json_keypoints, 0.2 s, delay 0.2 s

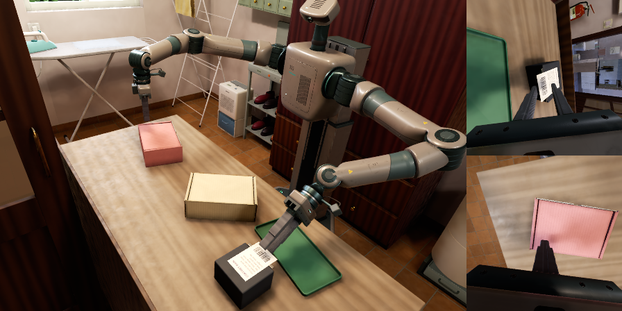R 759 -248 128, 0 0 -100, 17 99 0, 0. L 665 566 90, 81 11 -58, 57 8 82, 38. Base. Camera 1065 996 767, -44 -71 -55, -87 49 6
{"right": {"points": [759.2, -248.1, 247.8, 757.6, -258.1, 127.9, 761.0, -238.4, 127.8]}, "left": {"points": [568.1, 552.1, 159.5, 681.6, 568.1, 113.8, 648.7, 563.3, 66.7]}, "base": [0.0, 0.0, 0.000]}

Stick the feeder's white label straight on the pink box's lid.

{"right": {"points": [759.0, -248.1, 247.9, 757.4, -258.1, 127.9, 760.8, -238.4, 127.9]}, "left": {"points": [578.2, 552.9, 162.4, 681.1, 567.8, 101.7, 669.7, 566.2, 85.3]}, "base": [0.0, 0.1, 0.000]}
